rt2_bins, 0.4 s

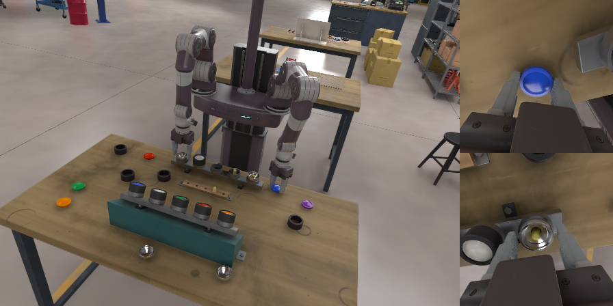R 291 -177 919, 0 0 -100, 0 -100 0, 61. L 262 286 870, 0 0 -100, -50 -87 -1, 50. Base. Camera 1459 394 1752, -82 -24 -53, -34 94 10

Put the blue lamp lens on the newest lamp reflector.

0 128 128 153 128 128 128 89 127 128 148 128 128 128 146 128 128 128
